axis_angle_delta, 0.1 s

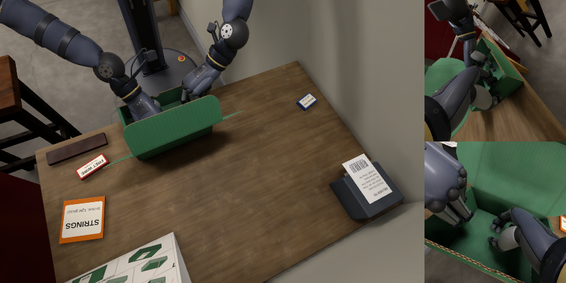R 628 -143 18, 6 37 -93, 100 -4 5, 16, tips 16 31 124, 23 64 125, 6 60 123, -10 41 65, -21 39 58. L 617 -37 49, 24 -4 -97, 13 99 0, 16, tips 14 -34 123, 23 -67 125, 6 -64 124, -10 -43 57, -22 -42 52. Base. Camera 957 -207 631, -32 23 -92, 48 87 5

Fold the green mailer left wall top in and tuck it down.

right position: 0.0 0.0 -0.4; rotation: -0.40 0.90 -0.18 0.2; gripper: 1.9; thumb: 0.0 -0.1 0.0; index: 0.0 0.0 0.0; middle: 0.0 0.3 0.3; ring: 0.0 0.0 0.0; little: 0.0 0.0 0.0
left position: -0.4 -0.1 -0.2; rotation: 0.10 0.05 0.99 4.5; gripper: 0.1; thumb: 0.3 -1.5 -0.5; index: -0.1 0.7 -0.1; middle: -0.1 0.6 -0.2; ring: 0.0 0.0 0.0; little: 0.0 0.0 -0.1
base: 0.0 0.0 0.0
